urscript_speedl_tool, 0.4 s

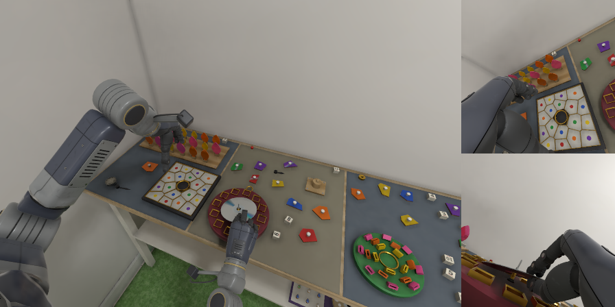R 31 602 381, 21 44 88, 17 -90 41, 2, tips 15 35 125, 23 50 125, 7 55 125, -10 43 56, -22 42 51. L -160 391 451, 0 100 0, -14 0 -99, 96, tips 15 12 123, 21 -106 124, 4 -106 125, -13 -107 122, -28 -104 102. Base. Camera 1441, 0 66 75, 100 1 0

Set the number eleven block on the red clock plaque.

speedl(in_tool([-0.004, -0.005, -0.013, 0.00, 0.00, 0.00]), a=5) # right
rq_move(214) # right
set_thumb([-0.001, -0.008, 0.000]) # right
set_index([-0.002, 0.015, -0.002]) # right
set_middle([-0.003, 0.010, 0.000]) # right
set_ring([0.001, -0.007, 0.013]) # right
set_little([0.001, -0.006, 0.017]) # right
speedl(in_tool([0.000, 0.000, 0.000, 0.00, 0.00, 0.00]), a=5) # left
rq_move(0) # left
set_thumb([0.000, 0.000, 0.000]) # left
set_index([0.000, 0.000, 0.000]) # left
set_middle([0.000, 0.000, 0.000]) # left
set_ring([0.000, 0.000, 0.000]) # left
set_little([0.000, 0.000, 0.000]) # left
set_base([0.000, 0.000, 0.000])
